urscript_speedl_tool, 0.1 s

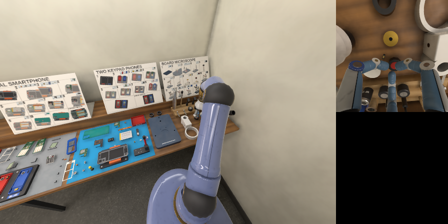R 234 604 592, 1 100 -1, -94 1 33, 16, tips 0 -16 133, 14 8 132, -14 8 132. Base. Camera 648, 0 69 72, 100 0 0

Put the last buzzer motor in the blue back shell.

speedl(in_tool([-0.010, -0.010, 0.020, 0.00, 0.01, -0.22]), a=5)
rq_move(226)
set_thumb([0.000, 0.000, 0.000])
set_index([0.000, 0.000, 0.000])
set_middle([0.000, 0.000, 0.000])
set_base([0.000, 0.000, 0.00])
